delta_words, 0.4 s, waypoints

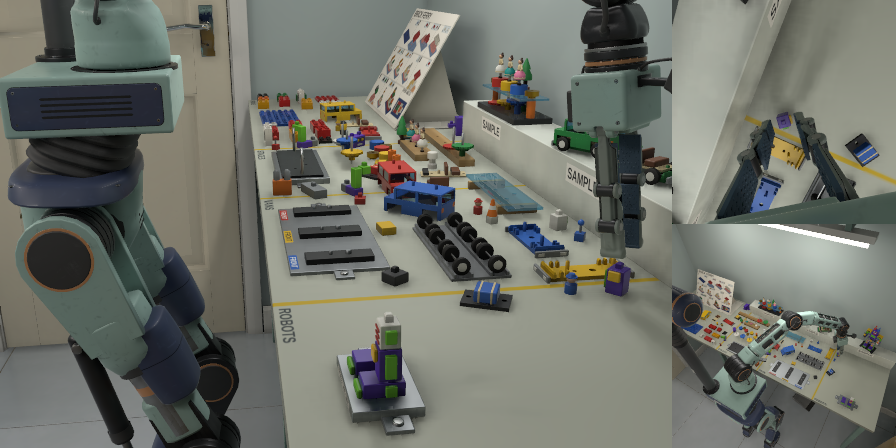R 317 277 785, 10 99 -10, -69 0 -72, 33. Base. Camera 349, 0 32 95, 100 1 0

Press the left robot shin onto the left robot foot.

R left 1 down 5 near 1 tipaway 0 B500500500
